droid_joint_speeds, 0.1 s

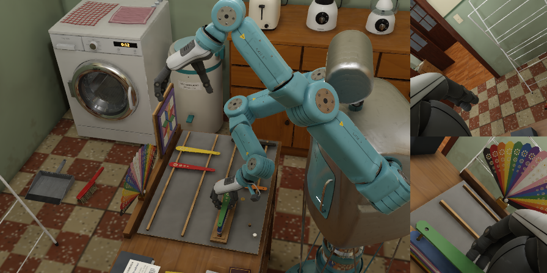R joints 72 19 -93 116 28 -109 110, 427 -64 85, 3 -5 -100, 94 -34 4, 18, tips 15 30 125, 24 63 125, 6 63 125. L joints 142 -14 -48 11 52 -105 22, 534 51 636, 0 0 -100, -100 0 0, 96, tips 15 12 123, 21 -106 124, 4 -106 125. Torso joints 313. Base. Camera 574 944 1225, -7 -77 -63, -99 12 -4

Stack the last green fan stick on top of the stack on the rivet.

[-0.02, 0.00, -0.01, -0.02, -0.02, 0.02, 0.00, 0.96, 0.000, 0.000, 0.000, 0.000, 0.000, 0.000, 0.000, 0.000, 0.000, 0.00, 0.00, 0.00, 0.00, 0.00, 0.00, 0.00, 0.00, 0.000, 0.000, 0.000, 0.000, 0.000, 0.000, 0.000, 0.000, 0.000, 0.000, 0.000, 0.000, 0.00]
